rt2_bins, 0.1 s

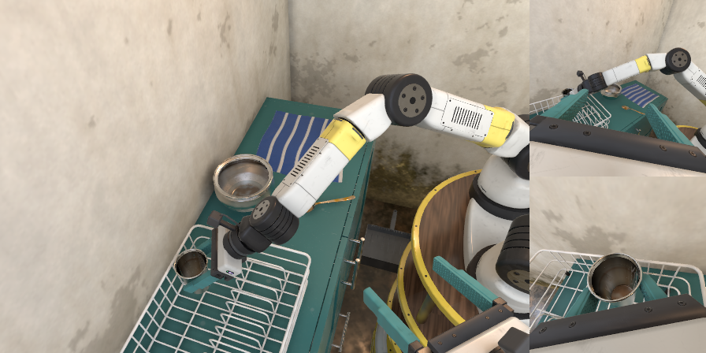R 757 349 151, 70 31 -65, 40 -91 0, 64. L 328 390 430, 69 -67 -29, -71 -70 -8, 110. Camera 389 698 963, 28 -61 -74, -94 -34 -7

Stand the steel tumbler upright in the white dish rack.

0 128 128 123 128 128 128 129 128 128 128 128 128 128 0
